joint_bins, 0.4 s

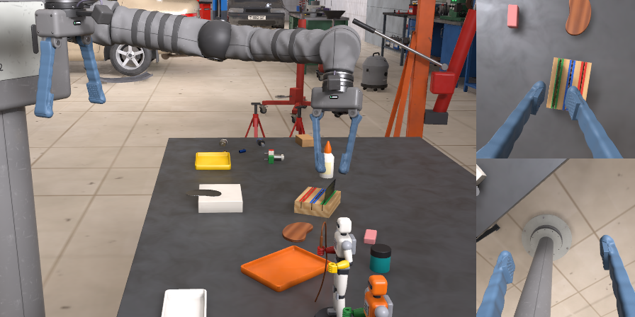R joints 106 38 -86 121 -111 117 -142, 400 -115 1091, 0 0 -100, 12 -99 0, 124. L joints 80 26 -71 40 -119 98 -101, 741 258 938, 12 -33 -94, -99 -15 -7, 30. Camera 1186 -818 1286, -51 81 -28, 85 53 1

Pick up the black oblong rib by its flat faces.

128 128 128 128 128 128 128 255 119 124 130 128 129 117 133 37
